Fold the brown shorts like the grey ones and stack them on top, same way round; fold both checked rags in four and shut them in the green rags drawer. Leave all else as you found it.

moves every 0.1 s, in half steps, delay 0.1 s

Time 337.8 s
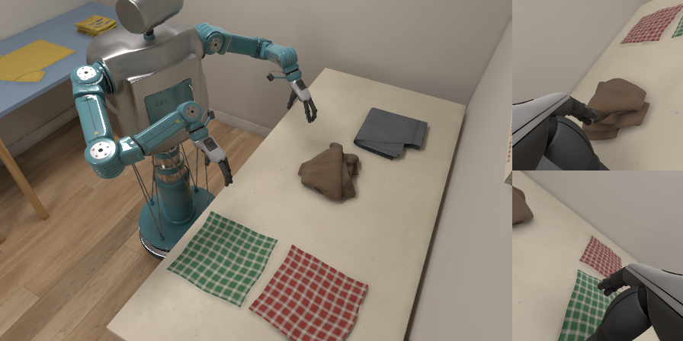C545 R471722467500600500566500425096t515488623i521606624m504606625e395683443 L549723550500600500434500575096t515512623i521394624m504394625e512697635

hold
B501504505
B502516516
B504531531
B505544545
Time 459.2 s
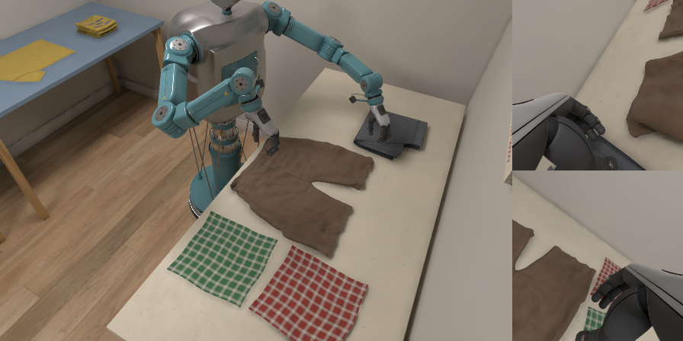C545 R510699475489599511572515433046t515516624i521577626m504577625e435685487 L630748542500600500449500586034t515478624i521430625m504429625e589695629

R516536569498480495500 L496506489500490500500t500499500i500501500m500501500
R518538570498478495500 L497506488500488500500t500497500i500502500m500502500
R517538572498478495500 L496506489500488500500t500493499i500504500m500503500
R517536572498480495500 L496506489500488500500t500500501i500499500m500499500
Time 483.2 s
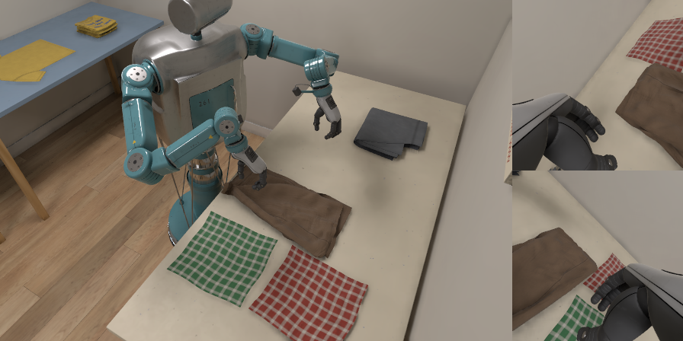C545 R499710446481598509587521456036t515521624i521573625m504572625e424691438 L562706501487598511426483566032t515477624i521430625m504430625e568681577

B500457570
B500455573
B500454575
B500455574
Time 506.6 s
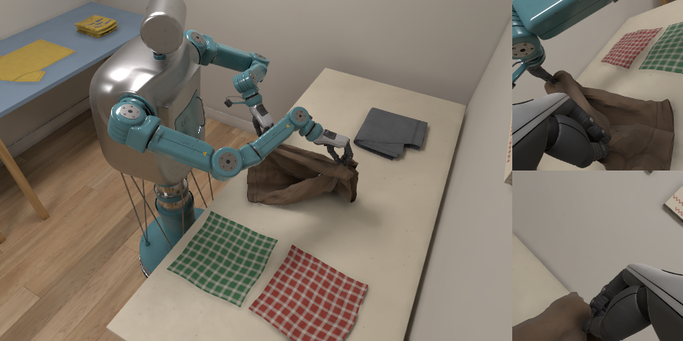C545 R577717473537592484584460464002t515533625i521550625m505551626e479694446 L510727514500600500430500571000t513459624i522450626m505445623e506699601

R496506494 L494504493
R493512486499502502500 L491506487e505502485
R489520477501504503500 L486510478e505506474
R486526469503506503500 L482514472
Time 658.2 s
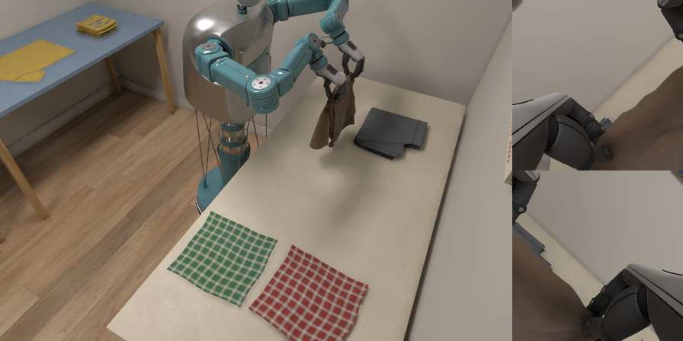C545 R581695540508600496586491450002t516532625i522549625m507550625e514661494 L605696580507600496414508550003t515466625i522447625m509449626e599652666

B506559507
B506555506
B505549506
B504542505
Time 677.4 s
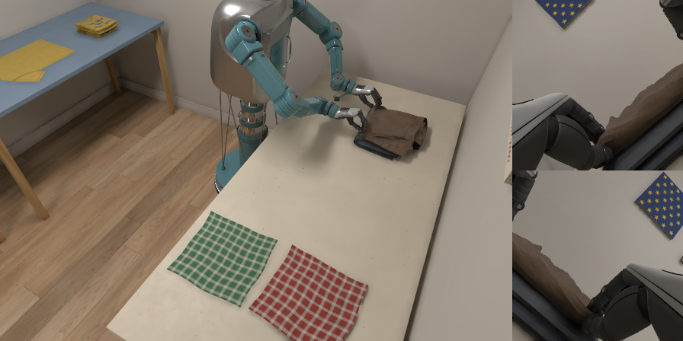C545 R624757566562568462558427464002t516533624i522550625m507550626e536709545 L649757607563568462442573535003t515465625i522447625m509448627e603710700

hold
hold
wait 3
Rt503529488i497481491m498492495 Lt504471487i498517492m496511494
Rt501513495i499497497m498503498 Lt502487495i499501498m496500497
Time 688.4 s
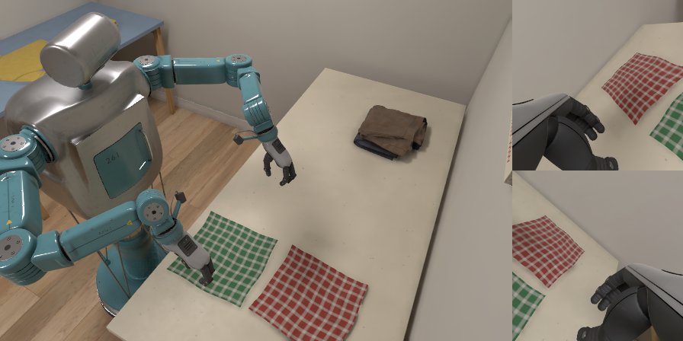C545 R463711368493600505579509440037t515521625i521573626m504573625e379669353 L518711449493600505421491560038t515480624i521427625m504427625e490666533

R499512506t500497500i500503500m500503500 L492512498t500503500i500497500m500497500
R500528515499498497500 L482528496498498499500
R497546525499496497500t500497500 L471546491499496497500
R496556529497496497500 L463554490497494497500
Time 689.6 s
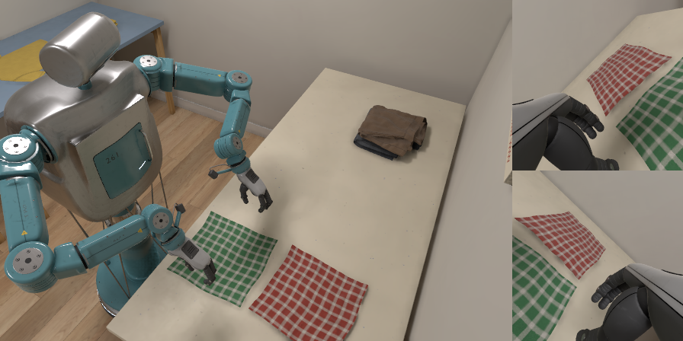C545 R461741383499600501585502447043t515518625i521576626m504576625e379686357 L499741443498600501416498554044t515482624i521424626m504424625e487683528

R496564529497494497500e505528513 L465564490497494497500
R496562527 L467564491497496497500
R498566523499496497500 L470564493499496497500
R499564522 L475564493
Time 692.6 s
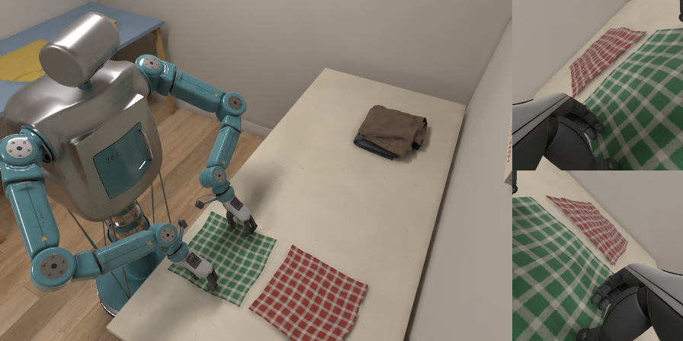C545 R461767392501600499587498450035t515522625i521571626m504572626e380699363 L489767440501600499413501550036t515479624i521428626m504428625e482698522

Rt500505500i500494500m500495500 Lt500496500m500505500
Ri500494500m500494500 Lt500496500i500506500m500505500
Rt500505500i500493500m500494500 Lt500496500i500506500m500505500
Rt500505500i500494500m500494500 Lt500495500i500506500m500505500
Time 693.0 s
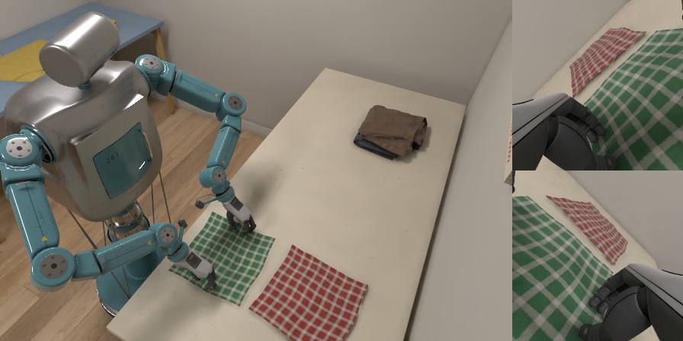C545 R461767392501600499587498450024t515526625i521564626m504566626e380699363 L489767440501600499413501550027t515476624i521434626m504434625e482698522

Rt500506500i500493500m500494500 Li500506500m500505500
Rt500505500i500493500m500494500 Lt500495500i500506500m500505500
Rt500506500i500493500m500494500 Lt500495500i500506500m500505500
Rt500506499i500493499m500494499 Lt500495500i500507500m500505500
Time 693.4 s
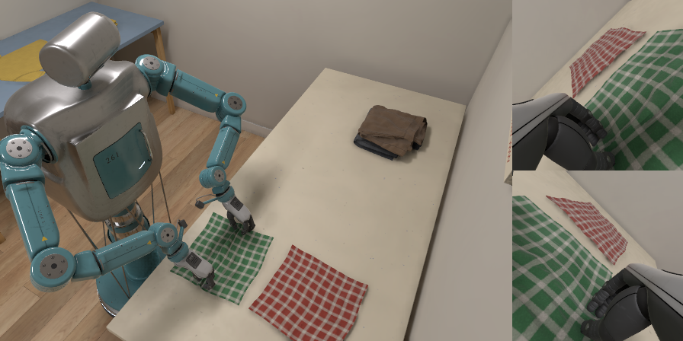C545 R461767392501600499587498450010t515532625i521556626m504558626e380699363 L489767440501600499413501550016t515471624i521441626m504440625e482698522

Rt500506500i500493499m500494500 Lt500495500i500507500m500505500
Rt500506500i500494499m500494500 Lt500495500i500507499m500505500
Rt500505500i500495499m500495500 Lt500494500i500508498m500505500
Rt500504499m500494499 Lt500494500m500506500
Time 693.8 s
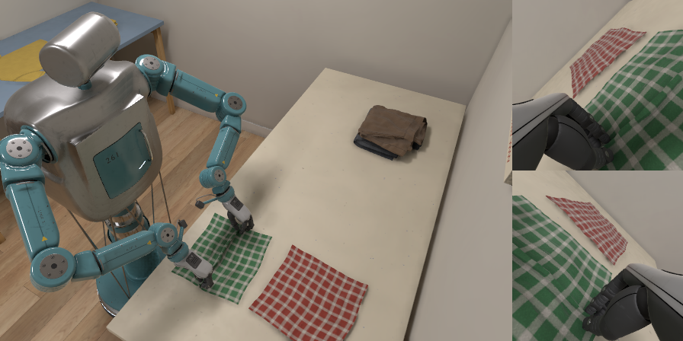C545 R461767392502600499587498450001t515536625i521551626m504552626e380699363 L489767440501600499413502550006t515467625i521447626m504445625e482698522

Rt501515495i499490496m500494497 Lt500492499m500506499
Rt503527489i498483492m501491495 Lt500497499m500507499
Rt504536483i497478489m501489493 Lt501484495i498509496m501505497
Lt503473489i497517492m501508495
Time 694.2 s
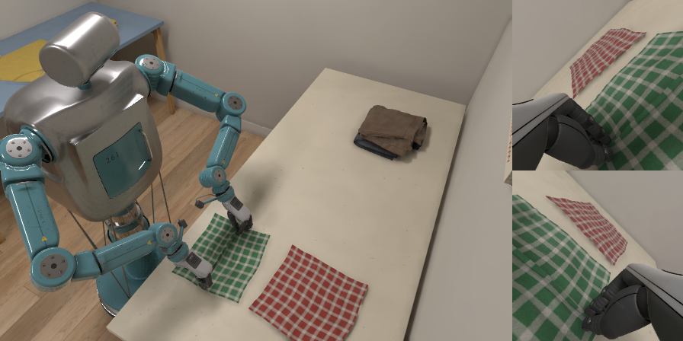C545 R461767392502600499587498450000t515536625i521550625m504550626e380699363 L489767440501600499413502550002t515466626i522450626m503450626e482698522

Lt504464483i497522489m501510493
hold
hold
Lt505465484m503509495
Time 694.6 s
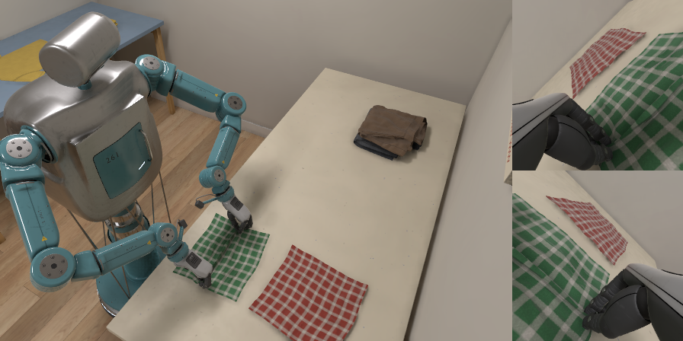C545 R461767392502600499587498450000t516537625i522550626m503546623e380699363 L489767440501600499413501550000t514465625i521451625m502451624e482698522

hold
hold
R501492498e504490495 L502496501e504492500
R501482498 L502484501e508486502
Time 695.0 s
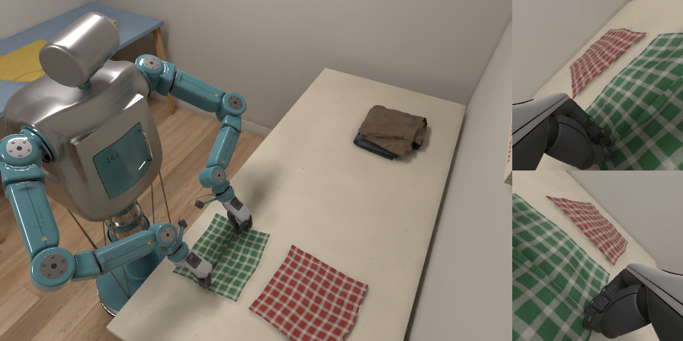C545 R461767392502600499587498450000t516537625i522550626m503546623e380699363 L489767440501600499413501550000t514464625i521451625m504451625e482697522

R501468498 L502470501e509482504
R498458499 L500458500
R499452497 L500452496
R498454495 L498454495
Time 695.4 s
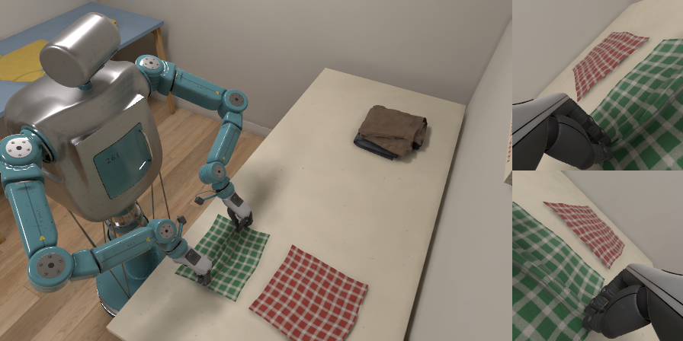C545 R460760391502600499587498450000t516537625i522550626m503546623e380695361 L489760440501600499413501550000t515464625i521450625m504450625e484694523

R498454495 L498454495499500497500
R497454492498502499500 L499456493499502497500
R495456491499502497500 L498456490
R496460489 L496458489e508476488
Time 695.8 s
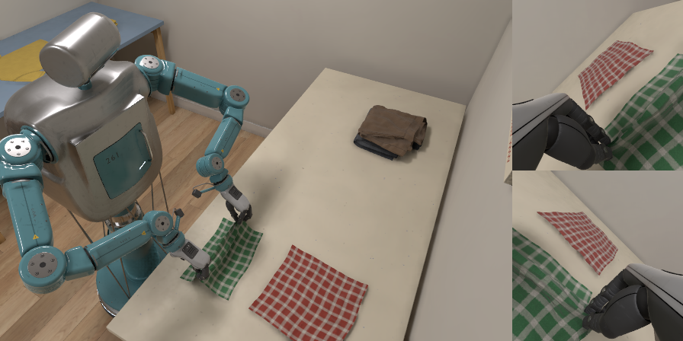C545 R460751390502600499586498450000t516537625i522550626m503546623e379692359 L489751439503600499414503550000t515464625i521450625m504450625e485691522

R496462485498500499500 L496462485499500497500
R494464484498502499500e491476487 L497464483
R494466480499502497500e488476488 L496466480499502497500
R493470477e484480488 L495470478
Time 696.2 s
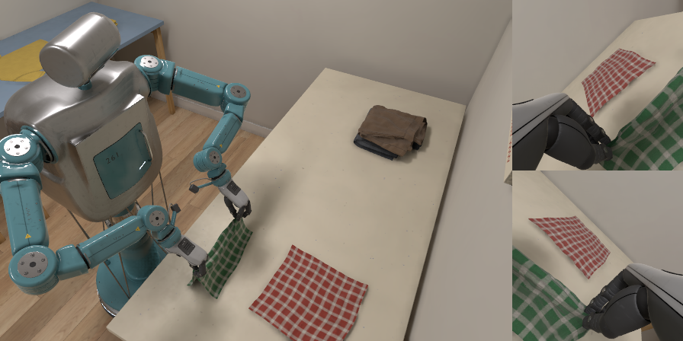C545 R459742387504600498586496449000t516537625i522550626m503546623e376686356 L488742435504600498414504551000t515464625i521450625m504450625e486686519

R494472475497500497500e481484489 L495472473497502497500
R493476472497500497500e479484488 L494474471
R493478468497502497500 L495478469497500497500
R492480465497502497500 L494480466498500495500
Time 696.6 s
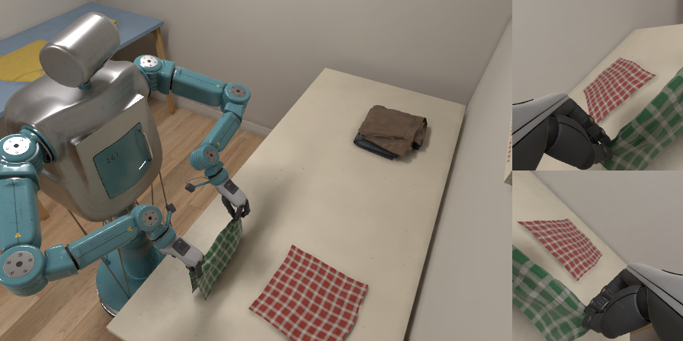C545 R458736381506600496586493449000t516537625i522550626m503546623e372683353 L486736430506600496415507552000t515464625i521450625m504450625e486684513

R491482463497500497500 L494482464498500495500
R491486463498500495500 L493486462496502494500
R492488459496502494500 L492488459
R491490458 L492490456497500497500
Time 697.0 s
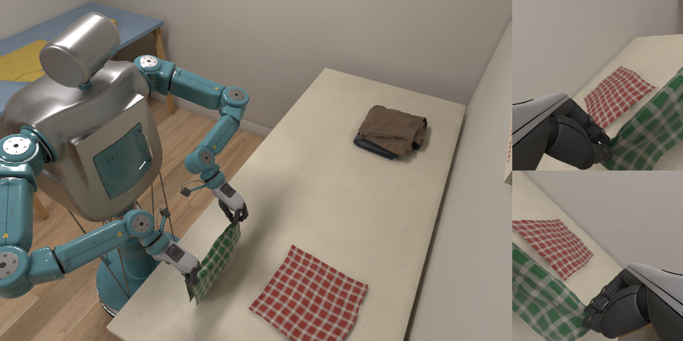C545 R456733373509599495585489448000t516537625i522550626m503546623e366681351 L485732422510599494415511552000t515464625i521450625m504450625e484684506

R490492456497500497500 L492492456497500497500e488492459
R490492456498500495500 L492492456496500494500
R490490456496502494500 L493490457496502494500
R492492456m502494497 L493492457
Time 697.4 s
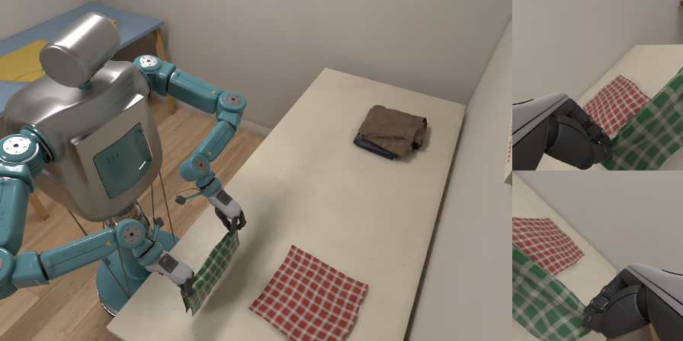C545 R454730364513599493584485448000t516537625i522550626m503546623e359679350 L484731412513599492416515552000t515464625i521450625m504450625e481683497

R494494464497500497500 L494492464497500497500
R494494475 L497494474
R497496488 L497496488
Rm501493496
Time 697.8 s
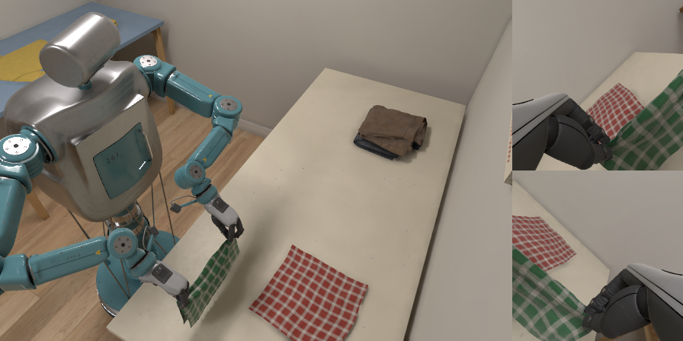C545 R453729357515598491584483448000t516537625i522550626m504546624e356678350 L483729405515599491416517552000t515464625i521450625m504450625e479682492

R500500500
hold
hold
hold
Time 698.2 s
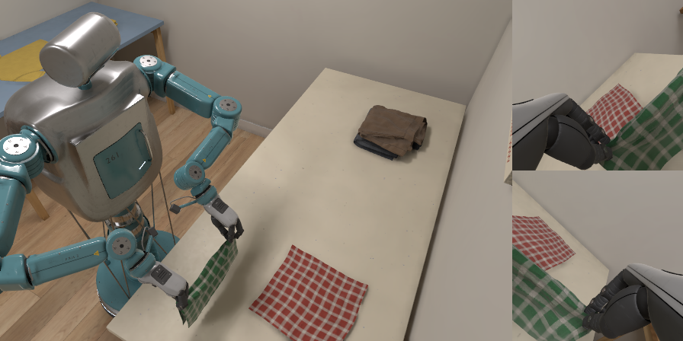C545 R453729357515598491584483448000t516537625i522550626m503545623e356678350 L483729405515599491416517552000t515464625i521450625m504450625e479682492

R500502500
hold
hold
hold
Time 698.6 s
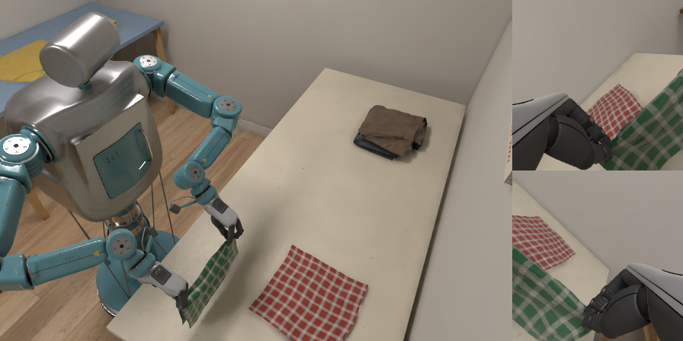C545 R453729357515598491584483448000t516537625i522550626m503545623e356678350 L483729405515599491416517552000t515464625i521450625m504450625e479682492

hold
hold
hold
hold
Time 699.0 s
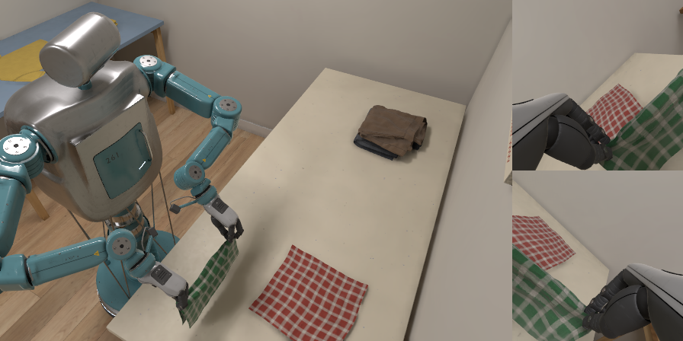C545 R453729357515598491584483448000t516537625i522550626m503545623e356678350 L483729405515599491416517552000t515464625i521450625m504450625e479682492

R500508500 L503510499
R500518500 L503518499
R500530500 L500528500
R498534499e502508501 L497534501
R494534504499500497500e497508501 L493536506499502497500
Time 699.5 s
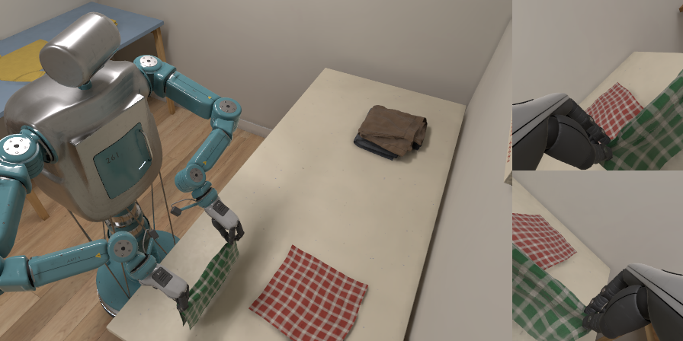C545 R453734357515598491584483448000t516537625i522550626m503545623e356680350 L483733405515599491416517552000t515464625i521450625m504450625e478685492

R488530508497500497500 L487532509497500497500
R478528514497500497500 L481526513495500496500e497512505
R473526516496500494500 L473526516496500494500
R472524518496500494500 L472524518496500494500
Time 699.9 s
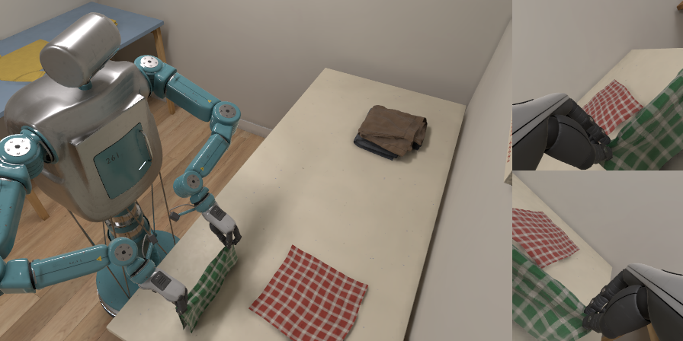C545 R450740359517598489583480448000t516537625i522550626m503545623e353683350 L480740407517598489417521552000t515464625i521450625m504450625e478689494

R472524518496500494500 L472524518498500495500
R470524517496500494500 L472524518498500495500
R469524519496500494500 L472524518496500494500
R470524517496500494500 L469526519496500494500
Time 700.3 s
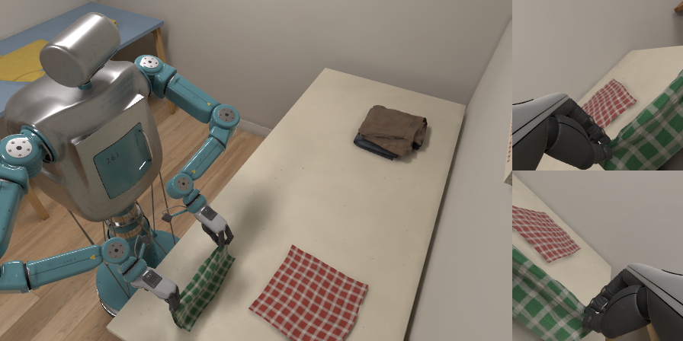C545 R444745363522597486582474449000t516537625i522550626m503545623e348686351 L474745411521597486418525551000t515464625i521450625m504450625e476694495

R472526518496500494500 L471524520496500494500
R472526518496500494500 L471524520496500494500e491516500
R472524518496500494500 L472524518496500494500e492516498
R470524517496500494500 L470526517496500494500e489520499
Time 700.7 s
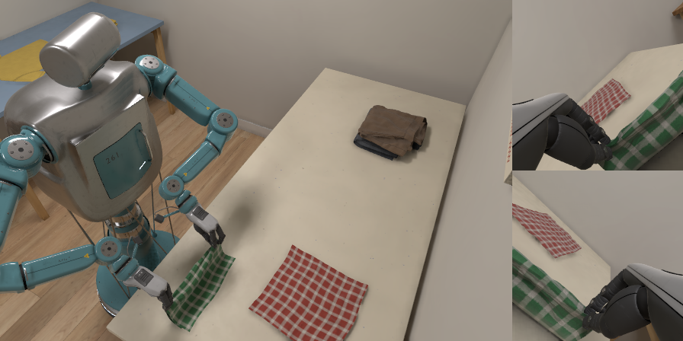C545 R438750367527595484581469450000t516537625i522550626m503545623e344689353 L468750415526595483419531550000t515464625i521450625m504450625e475698495

R470526517496500494500 L471526520497500492500
R472524518496500494500 L472524518497500492500
R471524520496500494500 L472524518496500494500
R471524520494500493500 L471524520496500494500
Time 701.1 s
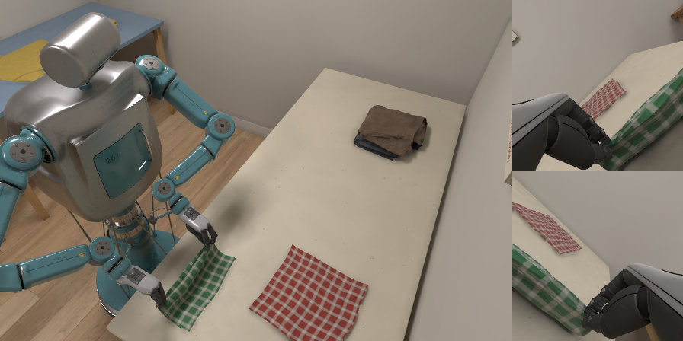C545 R432755370531593481579464451000t516537625i522550626m503545623e340692354 L462755418531593481421536549000t515464625i521450625m504450625e471703495

R470524517494500493500 L469524519496500494500
R470522517496500494500 L469524519496500494500e484518497
R470522517496500494500 L469522519496500494500
R469522519496500494500e493510506 L471520520496500494500e480530506
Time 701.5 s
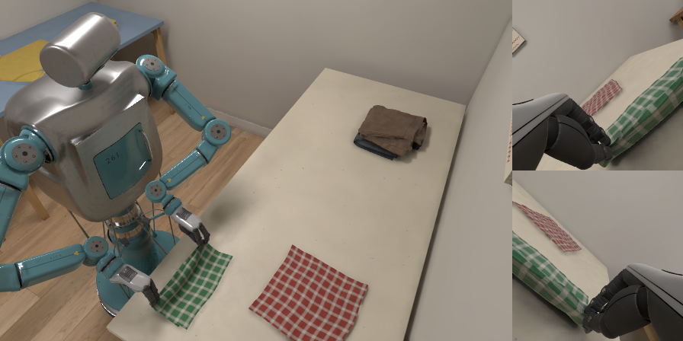C545 R425760374536591478577458452000t516537625i522550625m503545623e336695356 L455760422535591478423542548000t515464625i521450625m504450625e468707495

R468520521 L471520520498500495500e475540517
R468516521497500497500 L468518521498500495500e473542521
R469514519497500497500 L468514521e473538521
R475510517497500497500 L475510517497500497500e478530519
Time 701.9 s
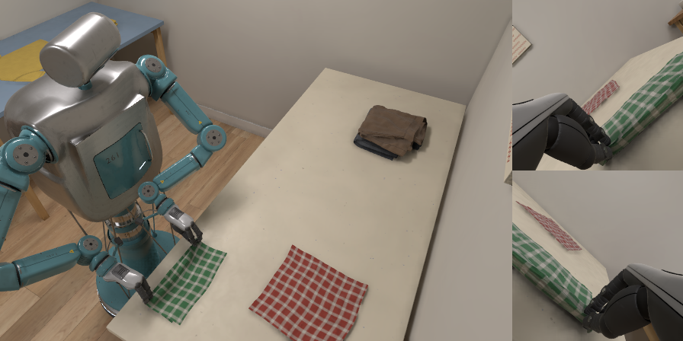C545 R419764378539589476576454453000t516537625i522550625m503545623e335697358 L449764426539589476425546547000t515464625i521450625m504450625e462716499

R482506511 L482504511e483522514
R490504507 L490502507
hold
R500500500
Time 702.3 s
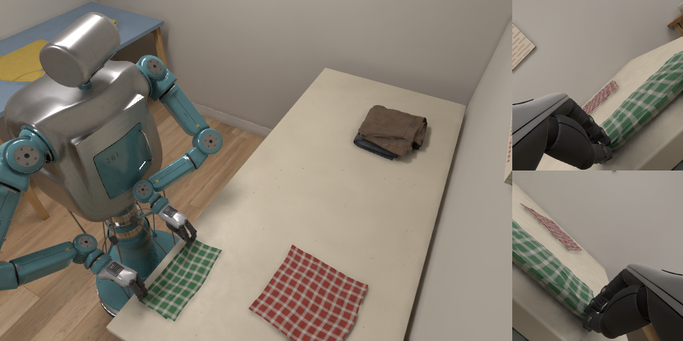C545 R416765380540588475575453454000t516537625i522550625m503545623e334697358 L446765428540588475425547547000t515464625i521450625m504450625e460719501

hold
Rt503534484 Lt504466484
Rt502523490i498487494m501501499 Lt503476490i499512494m501502497
Rt500503497i499505500m501514502 Lt501496497i500494499m500489500e496508509
Rt499488500i499513500m501522503 Lt500511499i499483500m500486500
R500498500502500501500t499484500i499519500m500521501 L497500501501500503500t500515500i500480500m500483501e492512512
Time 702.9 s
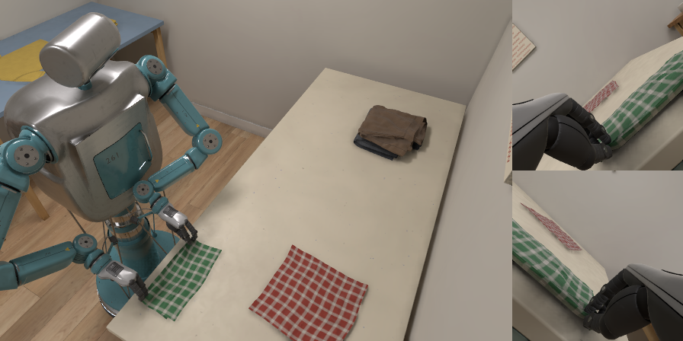C545 R416765380540588475575453454000t515539624i522552626m503553624e334697358 L446765428540588475425547547002t515462624i522447625m504444624e460719501

Ri499518499m501514500 L498498499t500516501i499483500m500487501e491512514
R500498500501500503500t500493500i500510500 Lt500507500i500493500m500493500e491510514
Ri500503500m500502500 L500498500502500501500t500502500m500498500
Le495510511
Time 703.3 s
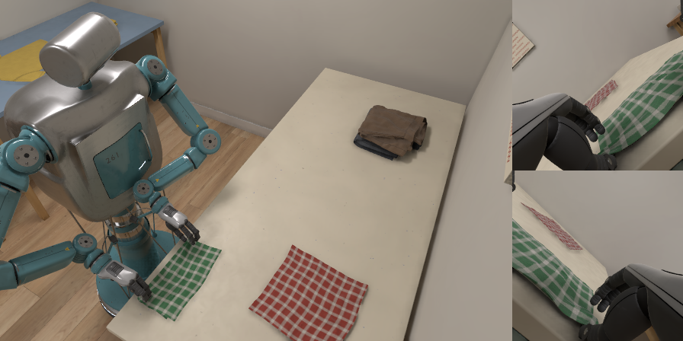C545 R415765380538589476576455453032t515524624i521571625m504570625e334697358 L445765428539589476424546547032t515477624i521429625m504430625e458721504

R499500502502500501500 L500500500501500503500i500501500
L499500502t500499500e491512514
R500498500501500503500 L500498500e491510514
L500498500502500501500e490510511
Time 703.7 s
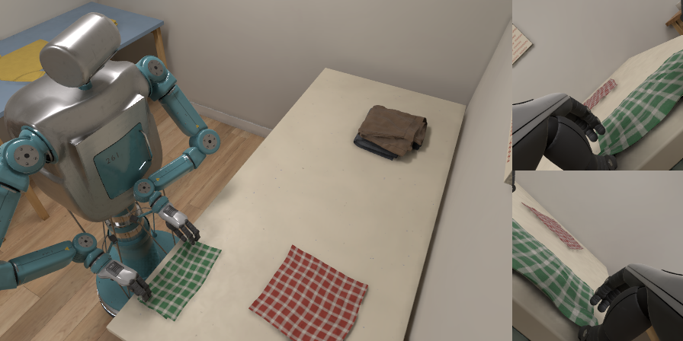C545 R415765381537590477576456453032t515523624i521570625m504570625e334696358 L445765429537590477424544548032t515476624i521430625m504430625e456724507

R498498499501500503500 L500498500501500503500
hold
hold
R500500500502500501500 L500500500502500501500
